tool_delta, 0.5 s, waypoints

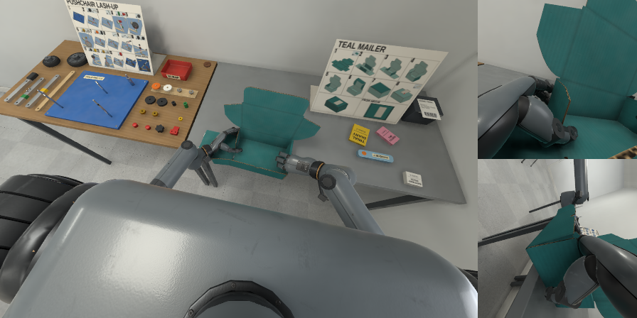R 202 623 266, -4 82 57, -97 -16 17, 36, tips 17 21 123, 26 73 125, 6 73 124, -15 73 121. L 2 638 370, 90 43 3, -14 36 -92, 71, tips 29 -16 124, 30 -111 121, 6 -96 125, -17 -101 120. Base. Head 12 66. Camera 1455, 0 91 41, 100 0 0

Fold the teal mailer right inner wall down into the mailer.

R496500500501504500490t500505500i499494500m500495500r500495500 L492508504498499500515t488517500i500503501m500502500r501504501 B500500499
